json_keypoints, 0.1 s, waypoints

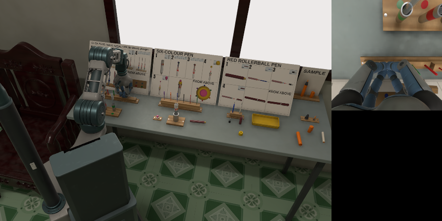R 549 -390 47, 0 0 -100, 100 4 0, 0, tips 0 -8 158, 9 0 158, 0 11 158, -9 0 157. Base. Camera -787 61 1181, 64 -36 -68, -49 -87 -1
{"arm": {"points": [549.7, -390.4, 167.0, 539.4, -390.6, 47.0, 559.4, -389.8, 47.0], "thumb": [0.0, -7.8, 157.8], "index": [9.4, 0.0, 157.5], "middle": [0.0, 10.8, 158.2], "ring": [-9.4, 0.0, 157.5]}, "base": [0.0, 0.0, 0.000]}

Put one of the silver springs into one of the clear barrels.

{"arm": {"points": [549.7, -390.3, 167.1, 539.4, -390.5, 47.1, 559.4, -389.6, 47.1], "thumb": [0.0, -1.5, 154.8], "index": [1.1, 0.0, 153.1], "middle": [0.0, -0.5, 152.5], "ring": [-0.3, 0.0, 152.8]}}
